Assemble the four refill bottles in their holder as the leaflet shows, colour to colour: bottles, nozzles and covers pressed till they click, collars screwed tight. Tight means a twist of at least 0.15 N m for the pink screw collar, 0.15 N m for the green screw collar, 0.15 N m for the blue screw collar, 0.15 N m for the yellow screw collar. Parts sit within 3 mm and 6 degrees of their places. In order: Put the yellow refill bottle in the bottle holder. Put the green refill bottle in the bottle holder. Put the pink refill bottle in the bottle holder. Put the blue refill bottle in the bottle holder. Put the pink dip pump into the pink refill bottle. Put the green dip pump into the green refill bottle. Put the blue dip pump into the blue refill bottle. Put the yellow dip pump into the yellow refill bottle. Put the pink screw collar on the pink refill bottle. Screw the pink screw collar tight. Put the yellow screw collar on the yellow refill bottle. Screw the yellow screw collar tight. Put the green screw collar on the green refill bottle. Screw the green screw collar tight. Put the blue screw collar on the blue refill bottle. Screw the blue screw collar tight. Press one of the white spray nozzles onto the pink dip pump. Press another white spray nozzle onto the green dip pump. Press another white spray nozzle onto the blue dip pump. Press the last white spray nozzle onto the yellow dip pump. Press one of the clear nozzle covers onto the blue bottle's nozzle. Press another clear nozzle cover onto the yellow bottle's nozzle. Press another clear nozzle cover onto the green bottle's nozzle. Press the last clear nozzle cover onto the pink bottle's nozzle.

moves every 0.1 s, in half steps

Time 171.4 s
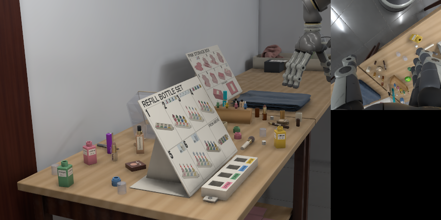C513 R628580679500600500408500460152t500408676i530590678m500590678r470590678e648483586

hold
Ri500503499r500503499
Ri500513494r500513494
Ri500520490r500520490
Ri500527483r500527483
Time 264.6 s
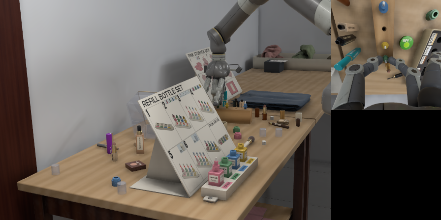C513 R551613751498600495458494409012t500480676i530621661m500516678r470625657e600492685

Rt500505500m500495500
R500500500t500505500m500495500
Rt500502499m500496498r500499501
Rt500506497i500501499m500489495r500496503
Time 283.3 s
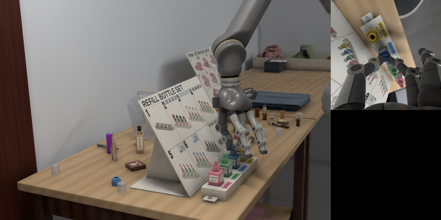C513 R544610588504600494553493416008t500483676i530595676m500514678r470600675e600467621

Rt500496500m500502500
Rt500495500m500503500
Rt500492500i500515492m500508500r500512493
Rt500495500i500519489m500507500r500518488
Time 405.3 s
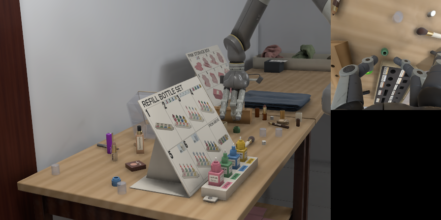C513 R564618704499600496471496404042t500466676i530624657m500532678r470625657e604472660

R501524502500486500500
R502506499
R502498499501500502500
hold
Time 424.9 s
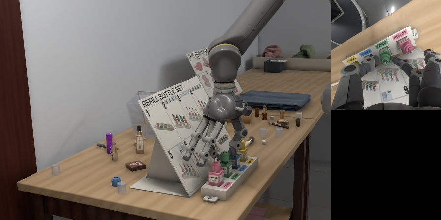C513 R536611572500600500416500446036t500469675i530609669m500529678r470613667e605473588

Ri500515489r500511491
R503500500i500511491r500509493
Ri500508493r500506494
Ri500505496r500504497
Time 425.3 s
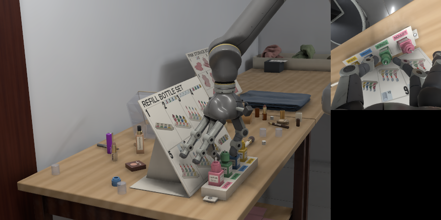C513 R536611572500600500416500446038t500468675i530623658m500529678r470623658e606473588

hold
hold
R501482502500478500500
R501468502500450500500
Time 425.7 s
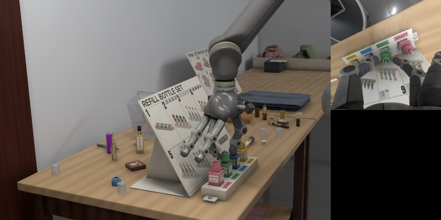C513 R536608572500600500423500436038t500468675i530625657m500529678r470625657e606472589

R501476502500424500500
R500494500500402500500
R497500500500394500500e486498527
R498500501500392500500
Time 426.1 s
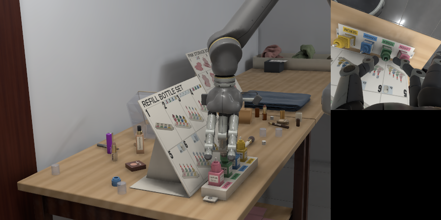C513 R536607572500600500488500401038t500468675i530624657m500529678r470625657e605470596

R500500500500392500500
R500500500500392500500
R500500500500394500500
R501500502500394500500e487500526
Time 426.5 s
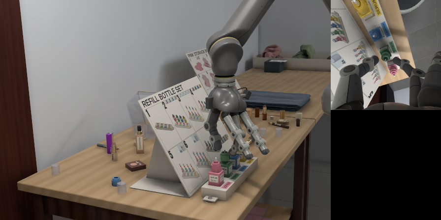C513 R536607572500600500558500418038t500468675i530624657m500529678r470625657e601470604

R501510502500392500500
R500520500500398500500t500503501m500496500
R498520501500426500500t500504501m500495500
R500514500500456500500m500495500
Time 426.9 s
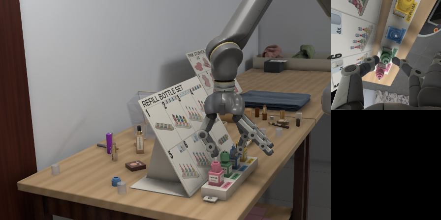C513 R536610572500600500598500482032t500471676i530624657m500526678r470625657e597472609

R502508499500480500500t500505500m500495500
Rt500506500m500495500
Rt500506500m500495500
Rt500501500m500499500
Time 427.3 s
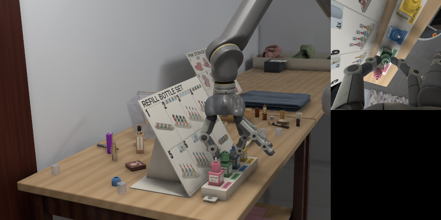C513 R536611572500600500599500487024t500475677i530624657m500522679r470625657e596472609

R500500500500506500500t500507497i500499501m500489496r500498501
R500500500500524500500t500514494i500495504m500479491r500495505
R501500502500548500500t500519492i500491507m500471487r500493506
R501500502500576500500i500492506r500492506e514496473
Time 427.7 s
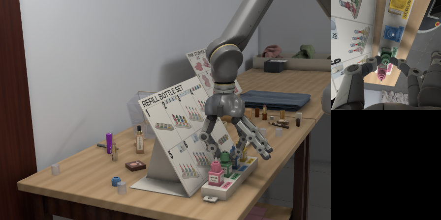C513 R536611572500600500592500461021t500477675i530618663m500521678r470619662e596472608

R500500500500598500500t500518493i500492506r500492506
R500498500500608500500i500492505r500492506
R501498502501610502500i500492505r500492505
R501500502501610502500i500492505r500492505
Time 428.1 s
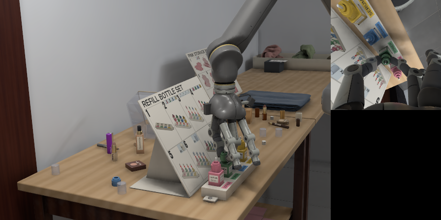C513 R536611572500600500532500405020t500477675i530608669m500520678r470608669e600472600

R500500500500610500500i500492505r500492505e518502462
R501498502500610500500i500492505r500492505
R501498502500610500500i500491504r500493504
R501500502500608500500
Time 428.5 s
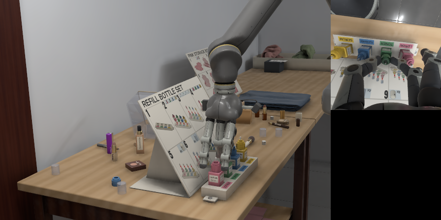C513 R536611572500600500449500414020t500477675i530598675m500521678r470600675e603472593

R500500500500602500500t500514495i500498501m500478491r500499500e518508462
R500498500500572500500t500505499i500503499m500492498r500501499
R503498500500538500500t500499500i500504498m500501500r500503499
R501500502500516500500t500498500i500503499m500502500
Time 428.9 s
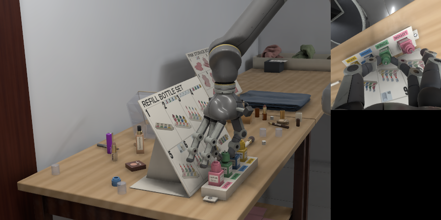C513 R536611572500600500416500447024t500476676i530600674m500523678r470601674e606474587

Rt500497500m500503500
Rt500496500m500503500
Rt500494500i500511493m500506500r500510493
Ri500515490r500516489
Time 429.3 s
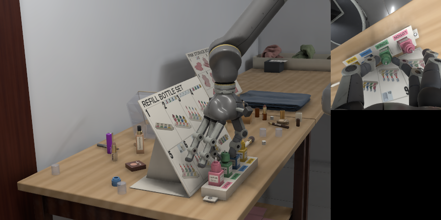C513 R536611572500600500415500447033t500471676i530606670m500527678r470607671e606474587

R500492500500488500500i500516489m500503500r500517488
R500476500500468500500i500513490r500513490
R500470500500442500500i500509493r500508493
R500482500500414500500i500506495
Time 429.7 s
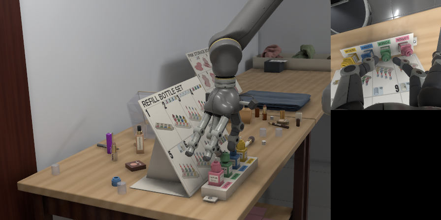C513 R536607572500600500438500421037t500469676i530622659m500529678r470623659e607471590

R500496500500398500500
R498500501500392500500e486496527
R501500502500392500500i500501499r500501499
R502500499500392500500
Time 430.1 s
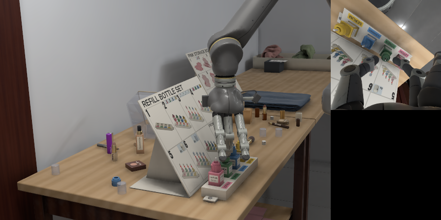C513 R536607572500600500517500402037t500469676i530624657m500529678r470624657e604470597

R498500501500392500500
R498500501500394500500
R500504500500394500500e486502524
R500514500500392500500
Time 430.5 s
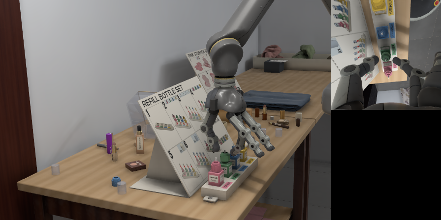C513 R536608572500600500585500447037t500469676i530625657m500529678r470625657e600470604

R500520500500406500500t500505500m500495500
R498520501500438500500
R500514500500468500500t500505500m500495500
Rt500505500m500495500
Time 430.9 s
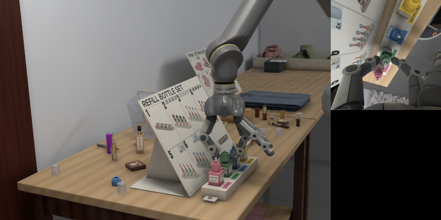C513 R536611572500600500599500487028t500473676i530625657m500524678r470625657e596472608

Rt500505500m500495500
Rt500505500m500499500
Rt500505498i500498502m500490496r500498502
R501500502500510500500t500512495i500494505m500480492r500494505
R501500502500532500500t500518492i500493506m500470486r500493506
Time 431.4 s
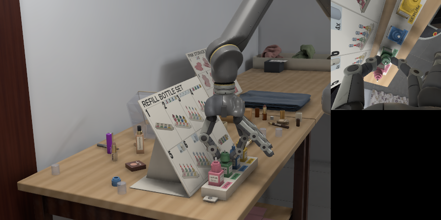C513 R536611572500600500599500483023t500476676i530623659m500522678r470623659e596472608

R500498500500560500500i500492506m500472488r500492506
R500498500500588500500t500518493i500492506m500471488r500492506
R500498500500604500500i500492506r500492506e519498464
R500498500500608500500i500492505r500492505
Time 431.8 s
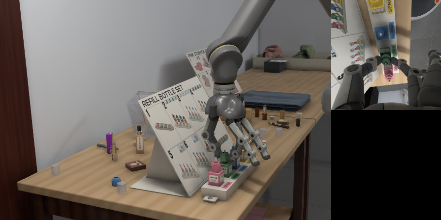C513 R536612572500600500570499429021t500477675i530613666m500521678r470613666e598472602

R500498500501610502500i500492505r500492505
R501498502501610502500i500492505r500492505
R501498502500608500500i500492505r500492505
R500498500500608500500i500492504r500492504e517504460
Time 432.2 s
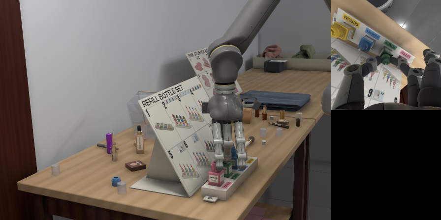C513 R536612572500600500492500400021t500477675i530603672m500521678r470603672e602472595

R500498500500608500500i500493503r500493503
R500498500500610500500i500495502r500495502
R501498502500594500500t500510497i500499500m500484494r500499501
R501498502500558500500t500501500i500503499m500498500r500503499
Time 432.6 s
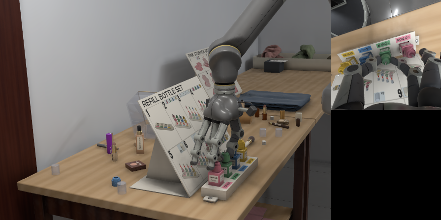C513 R536612572500600500423500437021t500476675i530596675m500521678r470597675e605474587

R500498500500526500500t500499500m500501500
R500500500502508499500t500498500m500502500
Rt500497499m500503499
R502500499500500500500t500494499i500506497m500506499r500507496
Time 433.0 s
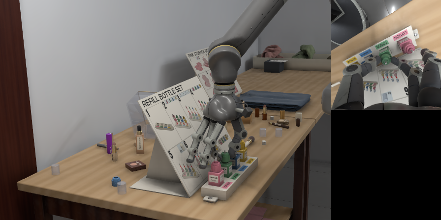C513 R536612572500600500415500447027t500474676i530600674m500524678r470599674e606474586

Rt500494500i500515491m500506500r500516491
Rt500496500i500516490r500516490
R501492502500488500500i500515490r500514490
R501476502500466500500i500511491r500505496e510488512
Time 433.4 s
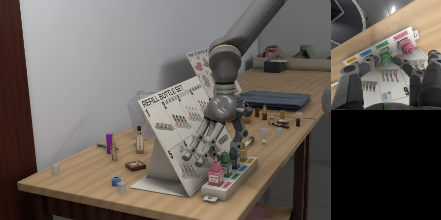C513 R536611572500600500417500444037t500469675i530617664m500529678r470615665e606473587

R501470502500440500500i500507494r500506495
R500484500500414500500i500505496r500505496
R498496501500398500500r500505496
R498500501500394500500r500505496
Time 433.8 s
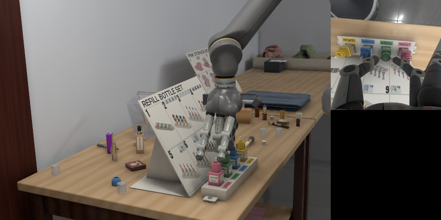C513 R536607572500600500465500406038t500468675i530623658m500529678r470620661e606471593

R500500500500392500500r500504496e486496527
R500500500500392500500
R500500500500394500500r500503497
R498500501500394500500r500505496
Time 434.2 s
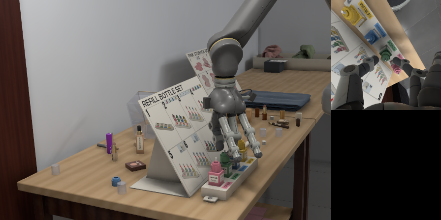C513 R536607572500600500537500407038t500468675i530625657m500530678r470621661e602470600

R500504500500392500500
R500514500500392500500r500503497e481508524
R500522500500408500500t500504500m500495500e480510516
R500520500500438500500e483510511
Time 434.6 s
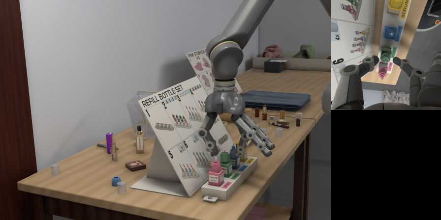C513 R536610572500600500596500472037t500469675i530625657m500529678r470625657e598471606

R500512500500468500500m500495500
R501506502500488500500t500504501m500495500
Rt500504501m500495500
Rt500504500m500495500
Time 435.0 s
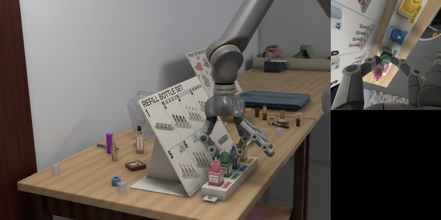C513 R536612572500600500599500487026t500474676i530625657m500523678r470625657e596472607

R500498500t500505500m500500499
Rt500504499i500499501m500494498r500499501
Rt500510496i500496504m500483493r500494505
R500498500t500516493i500493506m500473489r500493506
Rt500518492i500491507m500471487r500492506
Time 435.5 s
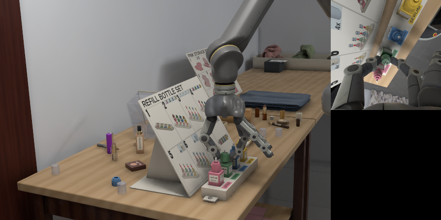C513 R536612572500600500599500486021t500476676i530621660m500521678r470620661e596472607

Rt500518493i500491507r500492506
Ri500494504r500492506
Ri500497502r500492505
R499498498500502500500r500492505
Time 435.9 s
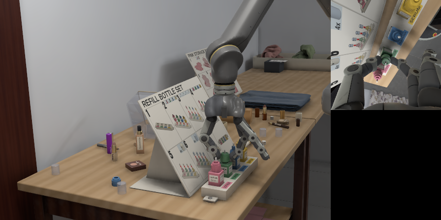C513 R536612572500600500599500486020t500477675i530606671m500521677r470611668e596472607

R500498500500520500500r500492505
R500498500498546501500i500502498r500492505
R500498500498574501500r500492505
R500498500500598500500r500493504
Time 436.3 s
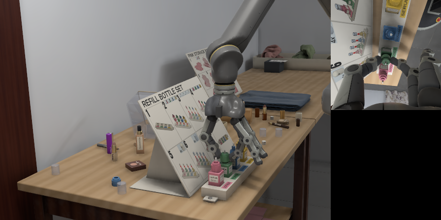C513 R536612572500600499589500454020t500477675i530603673m500521677r470601674e598472605

R499498498502608499500e517500460
R500498500500610500500
R500498500501610502500
R498498501500608500500
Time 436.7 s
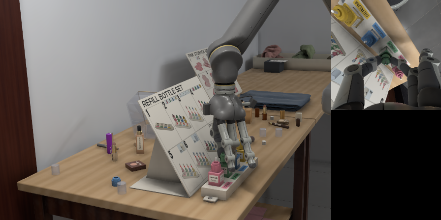C513 R536612572500600500524500403020t500477675i530602674m500521677r470597676e601472597

R498498501500610500500e518504462
R500498500500610500500
R500498500500608500500
R498498501502604499500t500514495i500506497m500477491
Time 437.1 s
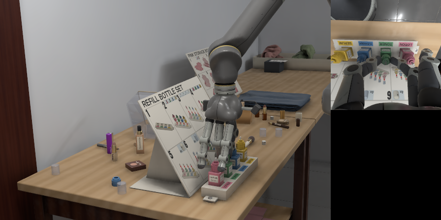C513 R536612572500600499442499418020t500477675i530602674m500521677r470597676e605473589

R500498500502576499500t500505498i500502499m500491497
R500498500500542500500t500499500i500499500m500501500e510504481
R500498503500516500500t500498500m500502500
R501498502500504500500t500498500i500498501m500503500
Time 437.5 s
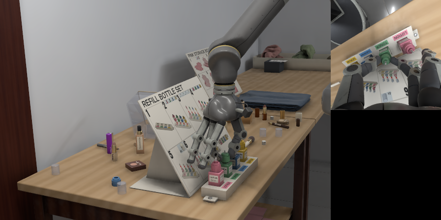C513 R536612572500600500415500447025t500475676i530602674m500523678r470597676e606475584

Rt500497500m500503500
R500500500t500494500i500511494m500506500r500513493
Rt500495500i500515490r500520488
R500496500500492500500i500517487r500520487
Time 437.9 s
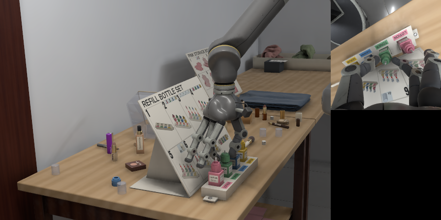C513 R536612572500600500415500447035t500470676i530610669m500528678r470608670e606475584

R501478502500472500500i500512491r500514489
R501468502500448500500i500508493r500506495
R502480499500422500500i500505496r500505496
R500496500500404500500i500502498r500505496
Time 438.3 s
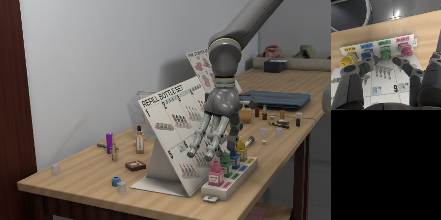C513 R536607572500600500442500419037t500469676i530621660m500529678r470619662e607471590

R498502501500398500500i500504496r500505496e486496527
R498500501500396500500i500503497r500503497
R502498499500396500500
R500500500500396500500i500504496
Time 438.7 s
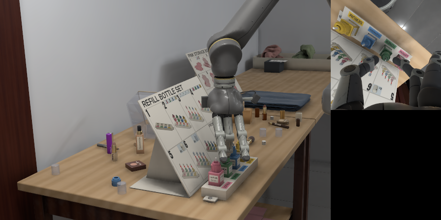C513 R536607572500600500519500402037t500469676i530622659m500529678r470624658e604470597

R500500503500396500500
R500502500500396500500e487500526
R500512500500396500500
R500522500500406500500t500505500i500503497m500495500
